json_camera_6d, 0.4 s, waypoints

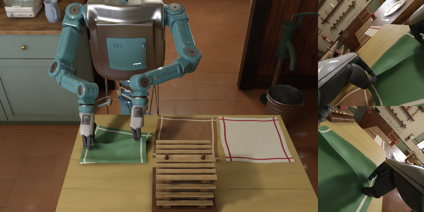R -280 157 1347, 0 78 63, -9 62 -78, 15, tips 15 25 125, 15 68 125, 6 43 74. L -89 126 1315, 0 78 63, 0 -63 78, 0, tips 15 -39 123, 17 -53 124, 7 -45 63. Base. Camera 1779, 0 -78 -62
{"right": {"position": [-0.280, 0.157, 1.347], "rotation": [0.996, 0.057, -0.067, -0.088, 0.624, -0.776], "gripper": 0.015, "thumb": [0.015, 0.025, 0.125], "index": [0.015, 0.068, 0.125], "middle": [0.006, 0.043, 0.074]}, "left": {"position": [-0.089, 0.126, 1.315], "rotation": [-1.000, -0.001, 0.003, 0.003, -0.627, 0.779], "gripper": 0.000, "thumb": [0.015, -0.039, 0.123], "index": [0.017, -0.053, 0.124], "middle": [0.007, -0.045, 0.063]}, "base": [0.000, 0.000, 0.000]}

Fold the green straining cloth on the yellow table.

{"right": {"position": [-0.280, 0.159, 1.350], "rotation": [0.996, 0.058, -0.067, -0.088, 0.625, -0.776], "gripper": 0.000, "thumb": [0.017, 0.046, 0.119], "index": [0.018, 0.049, 0.120], "middle": [0.006, 0.043, 0.069]}, "left": {"position": [-0.089, 0.126, 1.315], "rotation": [-1.000, -0.001, 0.003, 0.003, -0.627, 0.779], "gripper": 0.000, "thumb": [0.019, -0.065, 0.111], "index": [0.021, -0.030, 0.112], "middle": [0.007, -0.044, 0.063]}, "base": [0.000, 0.000, 0.000]}
